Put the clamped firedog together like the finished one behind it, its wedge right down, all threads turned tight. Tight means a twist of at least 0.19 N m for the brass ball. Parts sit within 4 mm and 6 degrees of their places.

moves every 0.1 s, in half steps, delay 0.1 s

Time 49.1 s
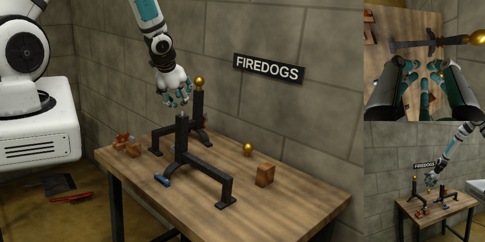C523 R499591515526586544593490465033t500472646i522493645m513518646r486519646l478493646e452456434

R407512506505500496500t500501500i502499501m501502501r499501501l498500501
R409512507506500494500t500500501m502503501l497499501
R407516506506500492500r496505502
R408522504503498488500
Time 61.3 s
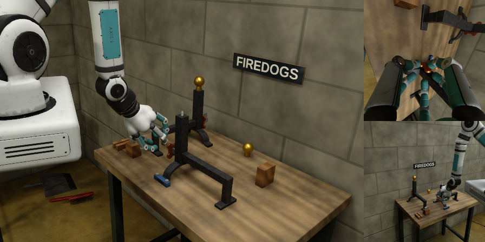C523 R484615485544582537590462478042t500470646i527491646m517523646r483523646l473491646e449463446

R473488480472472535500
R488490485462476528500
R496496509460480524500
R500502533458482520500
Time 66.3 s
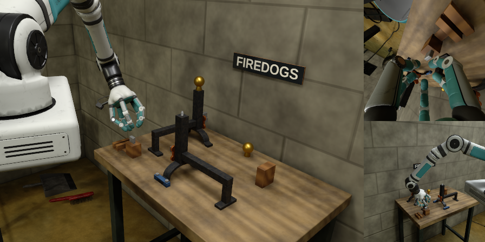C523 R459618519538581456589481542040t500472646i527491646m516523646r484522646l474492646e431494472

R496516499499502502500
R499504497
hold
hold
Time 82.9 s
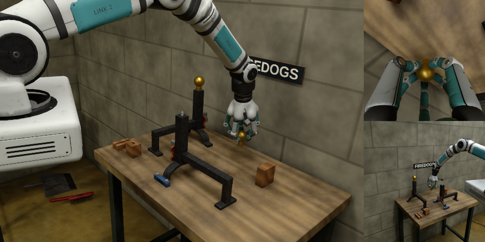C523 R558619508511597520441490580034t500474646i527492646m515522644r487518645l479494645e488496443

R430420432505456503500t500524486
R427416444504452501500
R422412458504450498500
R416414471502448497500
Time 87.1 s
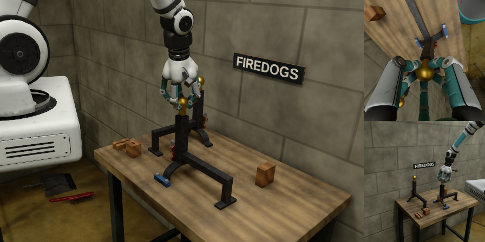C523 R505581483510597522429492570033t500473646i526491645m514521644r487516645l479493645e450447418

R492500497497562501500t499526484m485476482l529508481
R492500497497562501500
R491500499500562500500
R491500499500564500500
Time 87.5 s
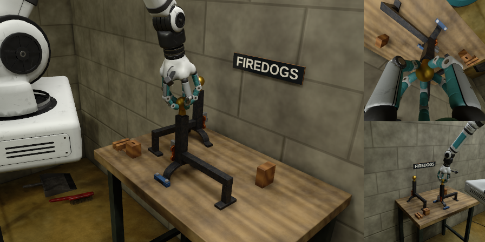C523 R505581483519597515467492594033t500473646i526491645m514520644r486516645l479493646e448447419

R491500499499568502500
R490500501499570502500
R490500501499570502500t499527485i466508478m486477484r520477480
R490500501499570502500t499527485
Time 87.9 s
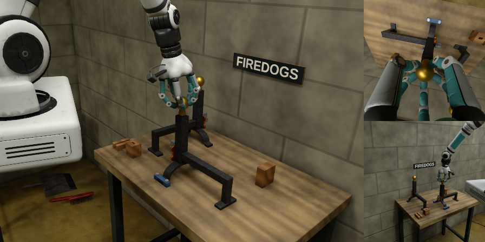C523 R505582483524597505515491598033t500473646i526491645m514521643r486516645l479492646e447448422

R491500503499570502500t499527485
R491500503499572502500t499527485i467507478
R492500504499572502500t499527484l530508480
R492500504501570503500t499527484r521476479
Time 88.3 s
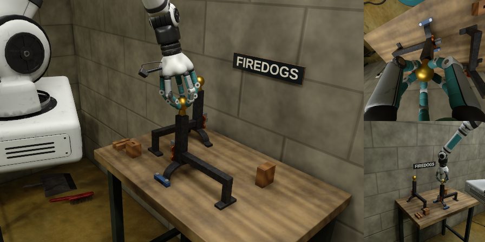C523 R505582483523597492562491578033t500473646i526491645m514521644r486516645l478493646e449450427

R491500506501570503500t499527484m487476484
R493500507502568501500t499527484
R493500507502556501500t499527484
R493500507502544501500t500525485i469510479m484476482r520475477l531510477
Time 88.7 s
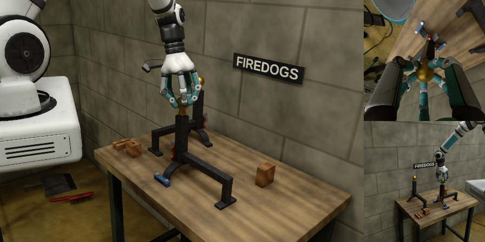C523 R505582482516597482593491537033t500474646i526491645m514521644r486517645l478493646e451453431

R493500507501532503500
R493500507501520503500
R494498506502510501500
R494498506t500524486i469507480m486474482r522474476
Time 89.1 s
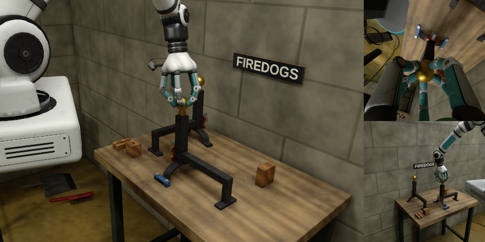C523 R504582482511597478599492513033t500474645i526493645m512522644r485517645l478493645e453455433

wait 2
R494500506t500518491i477505488m490480489r517481485l523508486
Rt500505498i493502498m497494498r505494497l507502497
Rt500499500i501500500m500500501r500500501l501500500
Rm500500499r500500499l500499500
Rm501500499r501500499l501500499
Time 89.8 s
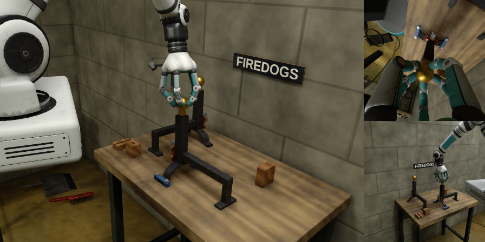C523 R504582483511597478599491511037t500473646i526494645m512524645r483518647l476493646e453455433

Rt500499500i501499500l502500499
Rt500496500i504498500m503501500r502501499l500499499
R498502499502500501500t500493500i507497501m507505501r499507499l494496499
Rt500494500i506497501m509506502r498510499l492494499
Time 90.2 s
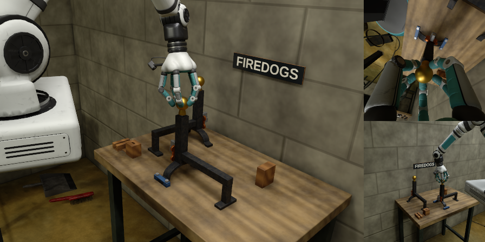C523 R504582483511597478599492511041t500471646i528493645m513525644r480520647l473493646e453455433

Rt500496501r499510500l492494500
Rt500498501i502498501m503502502r499505501l496498501
R498496496m500499501r500501501
R498496496502496501500t500499500l501501501
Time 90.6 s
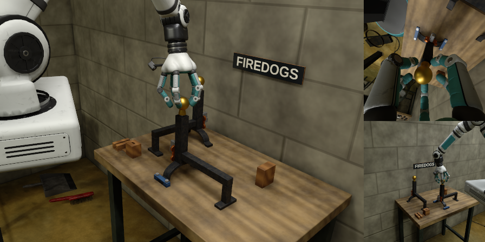C523 R504582484510597478599492511057t500465647i533490646m522531646r479530646l465488646e453455433

R499498497499480504500r500499500l501501500
R499498497499460509500r500499500
R499498497499440516500
R499498494500424519500
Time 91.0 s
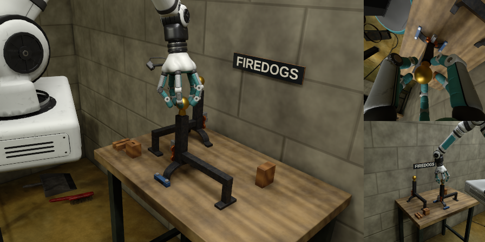C523 R504582483510598480595497532056t500464647i534489646m521529647r479530647l466489646e453455432

R501498496501418517500
R501496496501416517500
R499498494499416516500
R499498494500416514500
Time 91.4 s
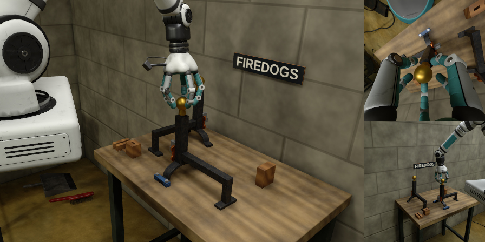C523 R504582483507599485565507575056t500464647i534489646m521529647r479529647l466489646e454454430

R499498494502416516500
R499498494503416514500
R499498497502414511500
R499496497502414511500
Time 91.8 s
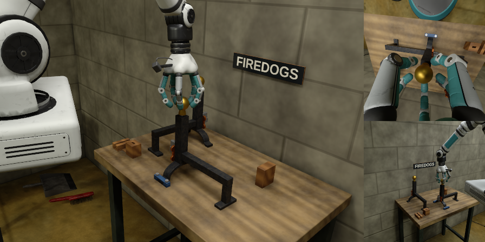C523 R504582483505599489507510599056t500464647i534489646m521529647r479529647l466489646e454453428

R499498494502416511500
R499498494503416509500
R499498494504414508500
R501498496506414506500
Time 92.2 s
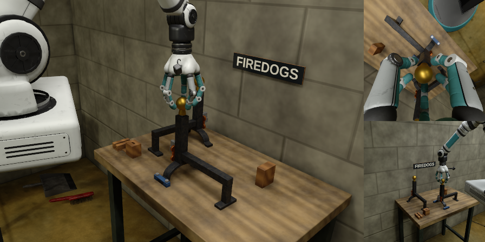C523 R504582482503600494446507584056t500464647i534489646m521529647r479529647l466489646e454452427

R501498496506414506500
R499498494506414506500
R498498496505414503500
R499498497503416502500t500502500i498500500m499498500r501498500l502501500
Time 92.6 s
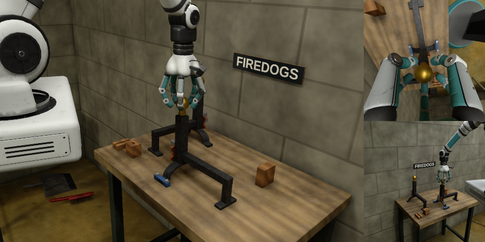C523 R504582482500600499406501535056t500464647i534489646m521529647r479529647l466489646e454452425

R499496497502416501500
R499498497500414500500t500507498i491503497m494492497r506492497l509503497
R498498496501414498500t500501500i499501500m499499500r501499500l501500500
R497498498500422500500t500502499i497501499m498498499r502497499l502501499
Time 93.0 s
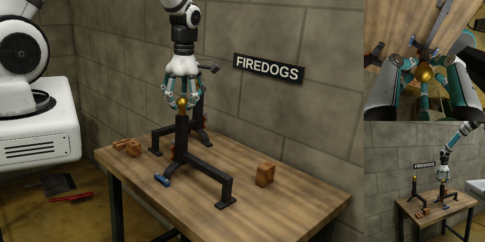C523 R504582482500600500404500472049t500467646i531490646m519526646r481526646l469490646e454451425

R499498497500454500500t500507498i491503497m494492497r506492497l509503497
R499498497t500502501i499500501m499499501r501499501l501500501
Rt500499502i502499502m499499502r501499502l498499502
Rt500502499i497501499m499498499r502497499l503501499
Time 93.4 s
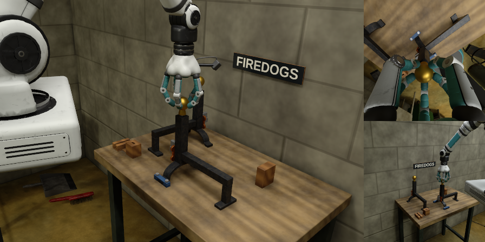C523 R504582482500600500420500439039t500471646i526492645m515522645r484522645l473491645e454451425

Rt500512495i484505493m491487493r510486493l516505493
Rt500520491i475508486m485479486r515479486l525508487
Rt500519491i476508487l524508487
Rm487482488
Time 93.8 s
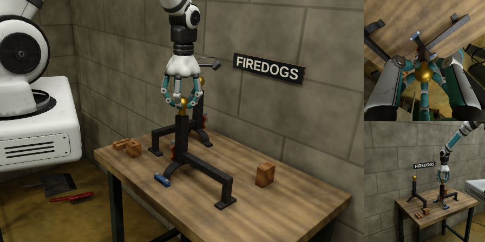C523 R504582482500600500420500440035t500472646i525492645m514520644r486520645l474492645e454451425

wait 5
R498494499
hold
hold
R499494497502542501500l523506488
R499494497500586500500
R499494497500604500500
R499494497501604498500
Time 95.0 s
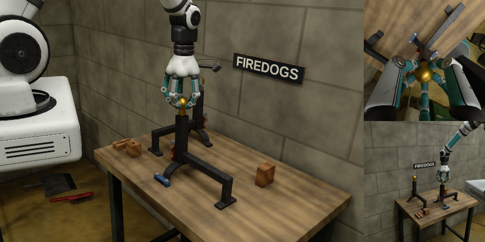C523 R504582482499600500406499467035t500473646i525492645m514520644r486520645l474492645e454451425

R499494497501604498500
R499494497500604500500
R501494496500604500500r512480487l524506487
R501494496500606500500
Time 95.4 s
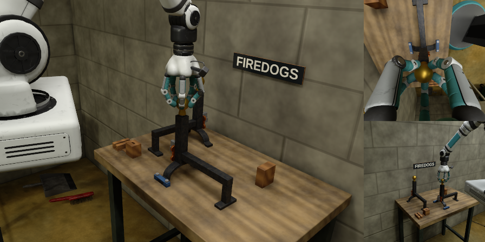C523 R504582483500600500410500543035t500473646i524492645m514520644r486520645l474492645e454451425

R499494494500606500500
R499494494500604500500
R499494494500604500500
R499494494500604500500
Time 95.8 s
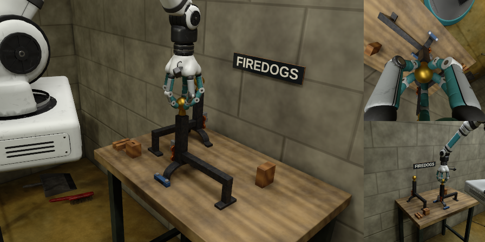C523 R504582483500600501466499594035t500473646i524493645m513520645r486521645l474492645e454451425

R497494493498604499500
R497494493497604501500
R497494493499606502500
R497494493500606500500
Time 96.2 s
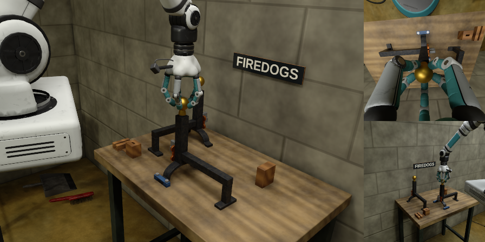C523 R504582483500600500542500591035t500473646i524493645m513520645r486521645l474492645e454451425

R497494493500604500500
R496494492500604500500i477505487m488481488r513479486l524505487
R496494492500604500500
R494494494499604502500
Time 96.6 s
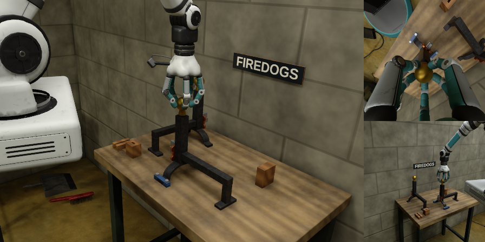C523 R505582483500600501594500534035t500473646i525493645m514520645r486521645l474492645e454451425

R494494494499606502500
R496494495500606500500
R495494497500604500500
R495494497499604502500
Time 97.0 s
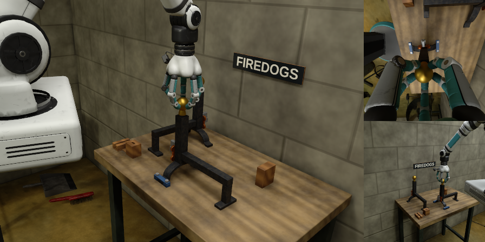C523 R505582482500600500591500458035t500473646i525492645m514520645r486521645l474492645e454451425

R495494497499604502500
R495494497500604500500
R495494497500604500500i477506487m487481488r511479487
R497494498500606500500
